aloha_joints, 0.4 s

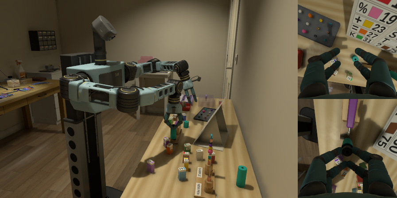R joints 83 -3 -87 76 -97 91 -122, 432 102 98, 0 1 -100, 94 35 0, 17, tips 19 -17 130, 19 17 131, -19 5 126, -19 -6 126. L joints 72 88 -65 123 -104 85 -33, 445 386 172, 32 13 -94, 37 -93 0, 34, tips 19 25 131, 19 -25 131, -19 -25 131, -19 25 131. Torso joints 657. Base. Camera 826 -926 575, -45 85 -28, 89 46 -1
[1.264, 1.530, -1.141, 2.155, -1.816, 1.489, -0.569, 0.30, 0.019, 0.025, 0.131, 0.019, -0.025, 0.131, -0.019, -0.025, 0.131, -0.019, 0.025, 0.131, 1.453, -0.052, -1.516, 1.319, -1.700, 1.592, -2.129, 0.16, 0.019, -0.017, 0.130, 0.019, 0.017, 0.131, -0.019, 0.005, 0.126, -0.019, -0.006, 0.126, 0.657, 0.000, 0.000, 0.000]

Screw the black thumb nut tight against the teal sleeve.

[1.265, 1.531, -1.140, 2.157, -1.816, 1.489, -0.568, 0.30, 0.019, 0.025, 0.131, 0.019, -0.025, 0.131, -0.019, -0.025, 0.131, -0.019, 0.025, 0.131, 1.428, -0.043, -1.496, 1.392, -1.730, 1.619, -1.094, 0.02, 0.019, 0.005, 0.121, 0.019, -0.014, 0.114, -0.019, -0.013, 0.116, -0.019, 0.012, 0.116, 0.657, 0.000, 0.000, 0.000]
